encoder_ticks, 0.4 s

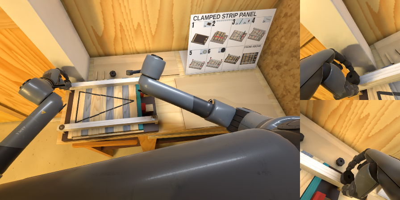R joints 18 28 -48 108 -3 -83 69, 533 -99 100, 1 0 -100, 97 -23 1, 20, tips 16 21 123, 26 72 125, 6 44 67, -13 40 59. L joints 3 53 -31 108 4 -48 65, 572 305 100, 22 -3 -98, -96 -17 -21, 21, tips 17 -21 124, 26 -73 125, 6 -44 67, -13 -40 59. Torso joints 834. Base. Head -12 63. Camera 111 -13 679, 44 -9 -89, -21 -98 0
2249,2368,1504,3280,2014,1102,2834,20,16,21,123,26,72,125,6,44,67,-13,40,59,2081,2647,1698,3277,2098,1505,2784,21,17,-21,124,26,-73,125,6,-44,67,-13,-40,59,834,0,0,2048,1912,2767

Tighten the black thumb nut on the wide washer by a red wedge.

2293,2562,1501,3331,2358,1403,2418,21,17,22,123,26,72,125,6,44,72,-13,40,63,2165,2396,1693,3174,1847,1078,3063,22,17,-21,124,25,-72,125,6,-44,73,-13,-40,65,834,0,0,2048,1910,2765
